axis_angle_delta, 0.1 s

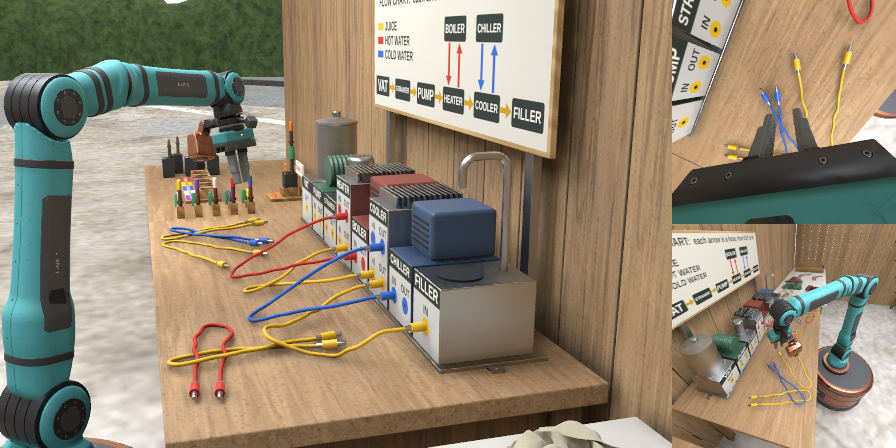R 553 392 182, 12 -16 -98, -78 -62 0, 25. Base. Camera 174 -1488 536, 31 92 -24, 95 -32 -1

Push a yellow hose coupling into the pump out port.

position: 0.0 0.0 0.0
base: -0.3 -3.8 0.0
